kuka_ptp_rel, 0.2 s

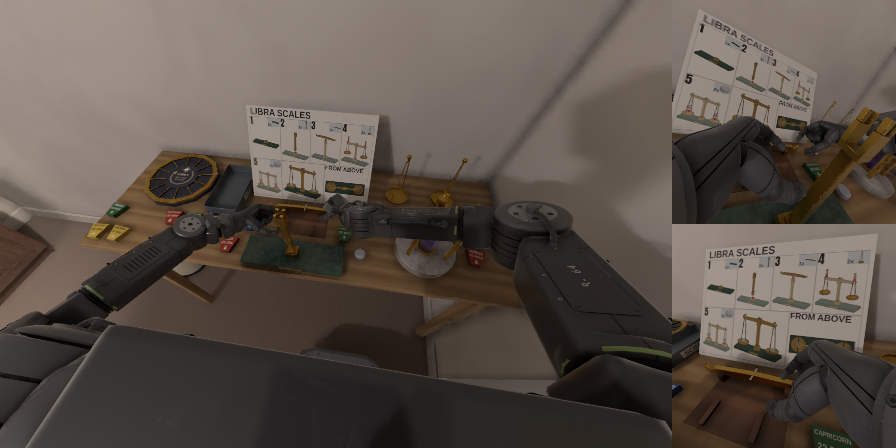R joints 70 16 -107 88 12 -38 136, 535 110 87, 4 67 -74, 100 -7 0, 19, tips 12 18 105, 13 61 105, 6 37 63, -8 34 56, -18 33 50. L joints -6 57 -16 102 126 -32 -9, 447 223 127, -2 -91 -41, -100 4 -2, 31, tips 13 -10 105, 13 -70 106, 5 -36 63, -8 -34 55, -17 -33 50. Torso joints 780. Base. Head 8 56. Camera 123 12 639, 56 8 -83, 15 -99 0

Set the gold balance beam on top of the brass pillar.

R: PTP_REL {A1 1.63, A2 -4.84, A3 -2.50, A4 -9.60, A5 5.17, A6 6.63, A7 -3.13}
R: GRIP(18.9)
L: PTP_REL {A1 13.66, A2 -0.70, A3 -10.90, A4 -5.94, A5 -11.21, A6 0.31, A7 8.50}
L: GRIP(26.4)
L: SET_thumb({thumb_x 0.0, thumb_y -2.4, thumb_z 0.1})
L: SET_index({index_x 0.0, index_y 2.2, index_z -0.2})
SET_torso({t1 -0.9})
